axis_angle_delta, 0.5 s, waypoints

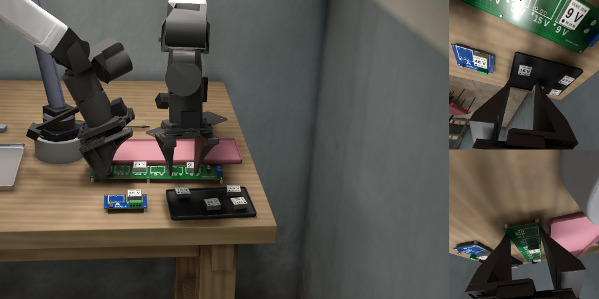R 133 0 15, 29 31 -91, -73 68 0, 54. L 303 47 61, 21 -14 -97, 55 83 0, 43. Camera 1153 -797 636, -61 68 -41, 73 68 5

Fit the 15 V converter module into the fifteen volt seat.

right position: 0.0 0.0 0.0; rotation: -0.92 0.40 -0.06 0.3; gripper: 4.4
left position: 0.0 -0.1 -3.3; rotation: -0.78 -0.52 0.36 0.3
